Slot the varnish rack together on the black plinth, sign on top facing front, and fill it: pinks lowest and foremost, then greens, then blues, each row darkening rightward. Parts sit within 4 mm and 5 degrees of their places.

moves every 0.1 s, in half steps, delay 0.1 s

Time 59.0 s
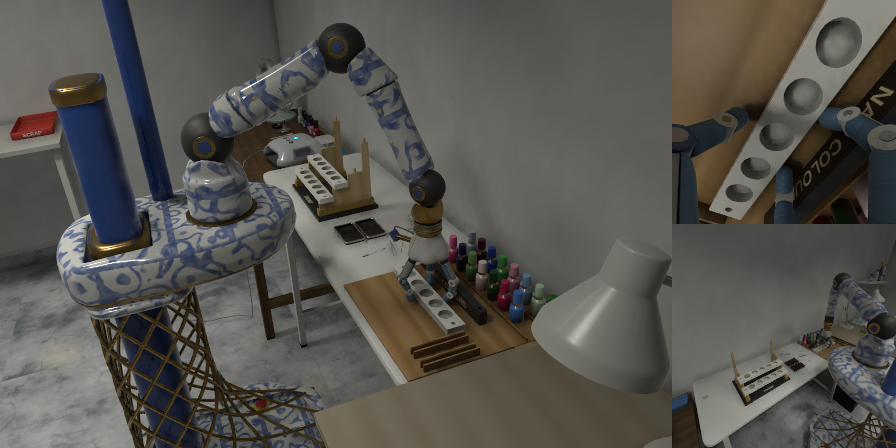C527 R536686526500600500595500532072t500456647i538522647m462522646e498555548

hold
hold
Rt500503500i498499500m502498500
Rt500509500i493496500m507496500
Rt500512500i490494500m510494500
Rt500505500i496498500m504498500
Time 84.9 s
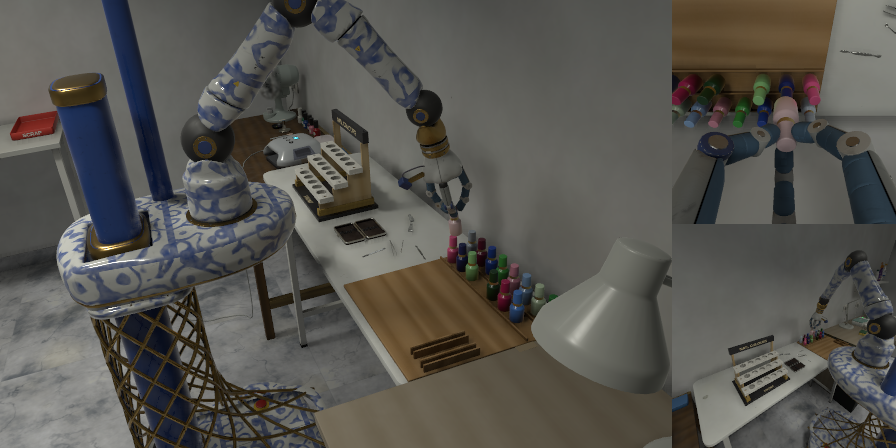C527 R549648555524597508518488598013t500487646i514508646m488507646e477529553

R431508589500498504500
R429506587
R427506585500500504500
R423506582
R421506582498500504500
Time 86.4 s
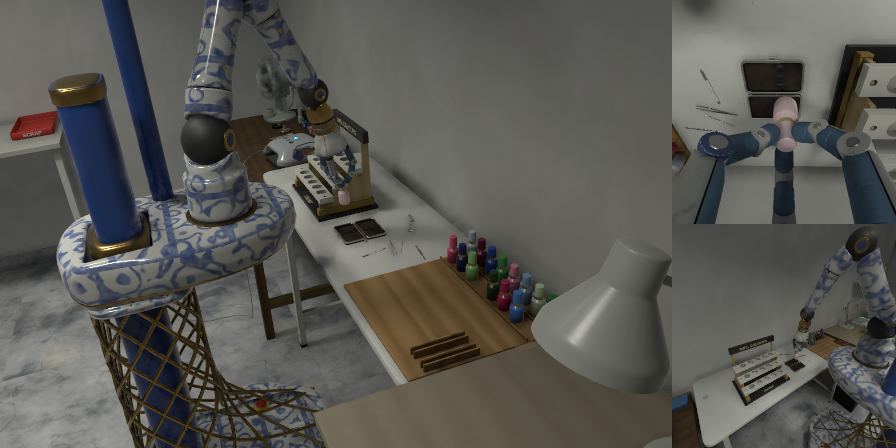C527 R485653618519598505518491598013t500488646i514508646m488507646e437523591

R433504591500500502500
R439502594m515492492
R446500598
R454500601502500502500
R460500605
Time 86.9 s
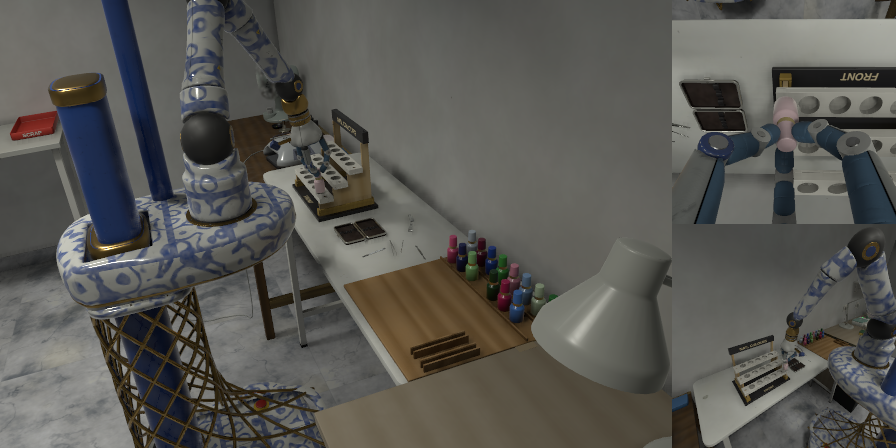C527 R469654644518598504519492598013t500488646i514508646m488507646e423530602

R462500605
R464500606e471546544
R466498606500498502500e475550544
R466498606
R468500604
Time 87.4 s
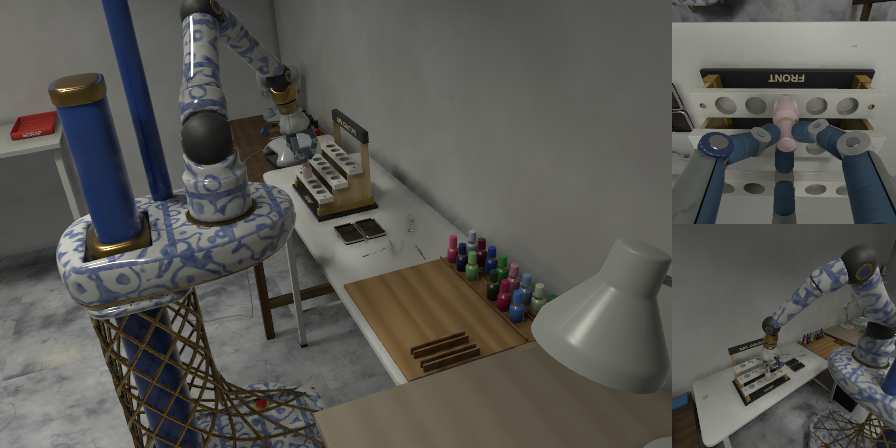C527 R459654672517598504518493598013t500488646i514508646m488508646e416543614

R471502592
R480504577
R498512552
R514518527
R515512509
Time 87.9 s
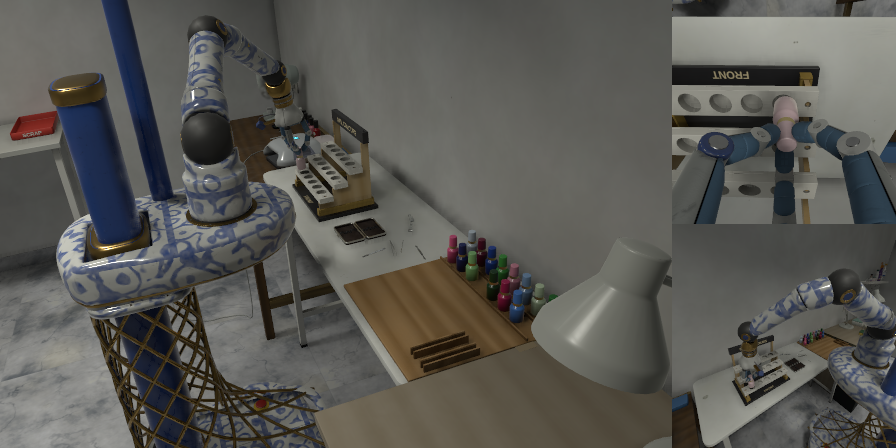C527 R456656690517598504518493598013t500488646i514508646m488508646e417555622

R506504502
R500500500502500500500
hold
R502500498
R505502492502502504500
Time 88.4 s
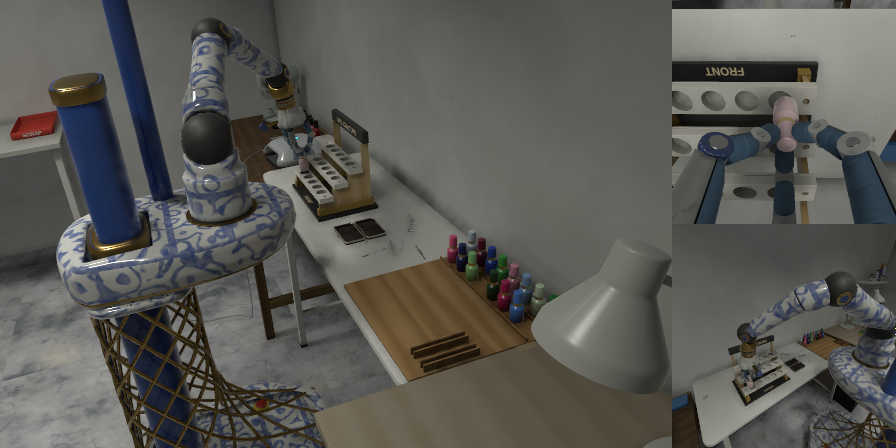C527 R457657690517598505518492598013t500488646i514508646m488508646e418555623

R507506488501502508500
R507512490
R502516496
R498516500
R500512500
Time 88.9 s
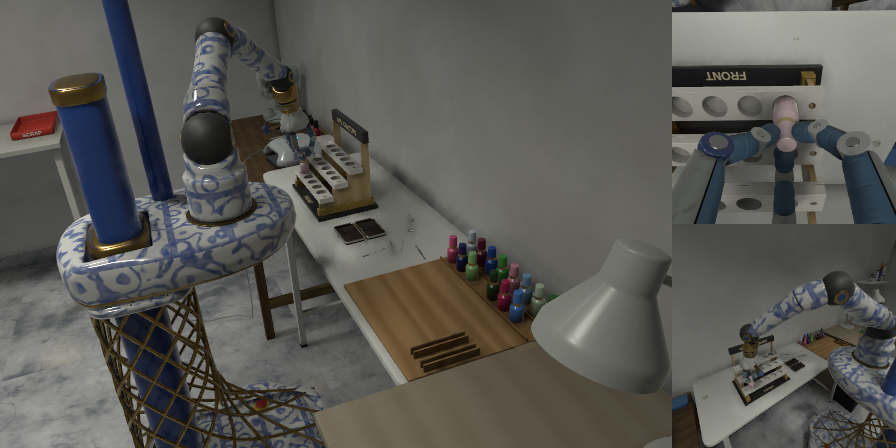C527 R458661689513599505519492598013t500488646i514508646m488508646e421555623

hold
hold
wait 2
R500502498t501510495i489494495m511494494
R500506498t500503498i496498498m504498498
Rt500499500i501500500m499500500
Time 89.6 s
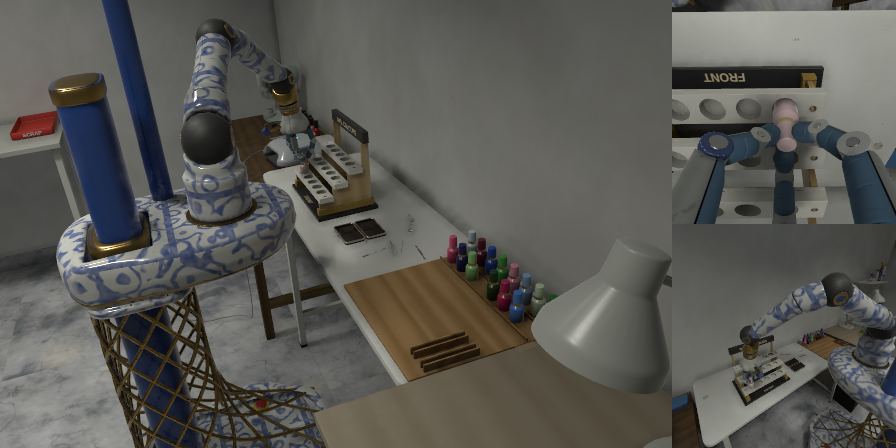C527 R458661689513599505519492598013t500488646i514509646m488508646e421556623

R500504500t500498500i501500500m499500500
Rt500498500i502501500m499501500
R500500500t500498500i502501500m498501500
R496482498t500493500i505503500m495503500
R495464492t500491500i507504500m493504500
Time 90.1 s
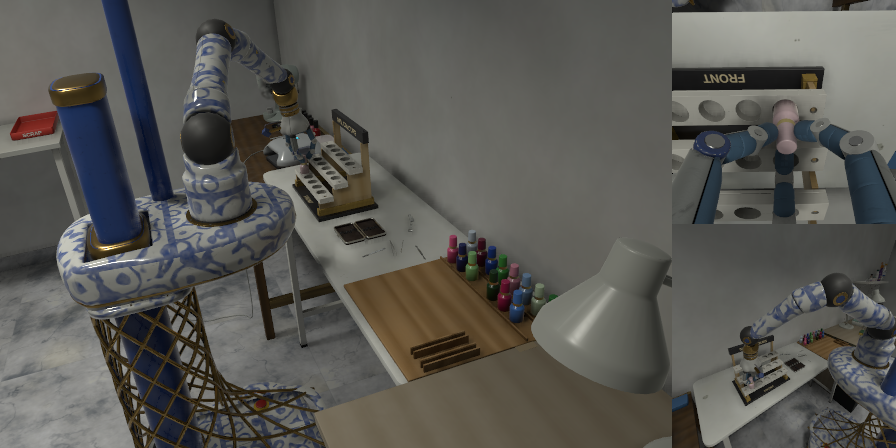C527 R458662689513599505519492598019t500485646i517510646m485509646e420555623

R501458466i505503500
R511462441t500495500i502501500e491444465
R523476415e497440460
R530490400
R534498394
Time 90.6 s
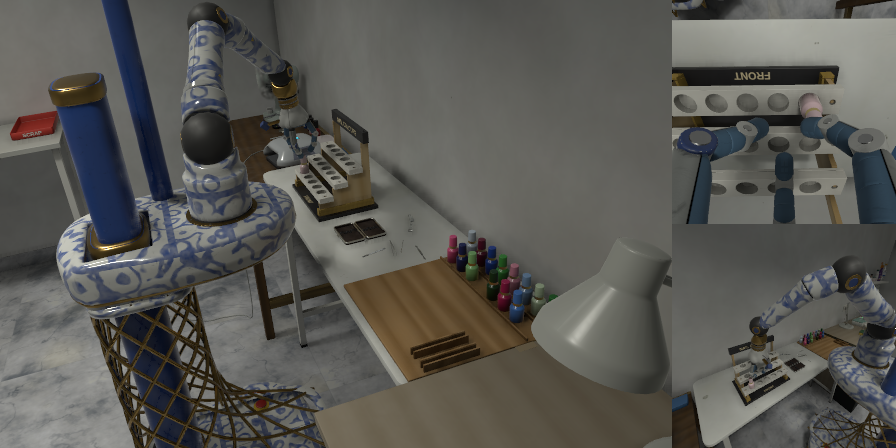C527 R460653674513599506519492598034t500475646i522513646m479513646e420541613

R536500394
R534500394498500498500
R536500394
R540500395
R544500397e531470460
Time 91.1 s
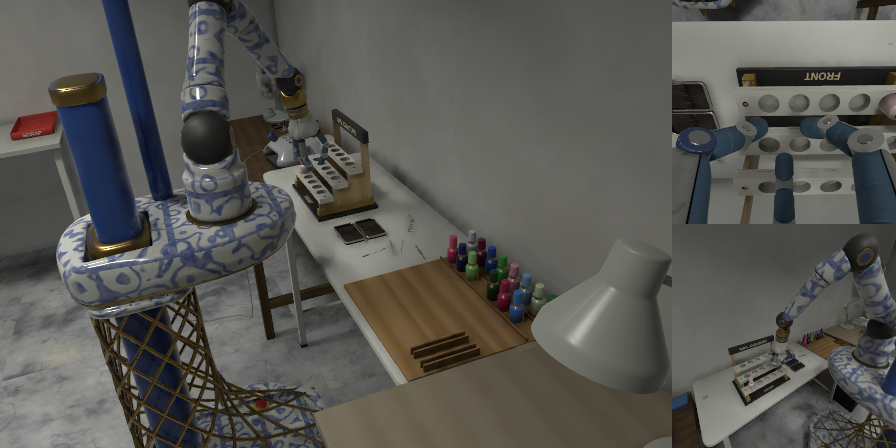C527 R470653646514599506519491598034t500475646i522513646m479513646e428529601

R550502402
R555502406500502498500
R563504409
R569504411498500498500
R577506418498500498500
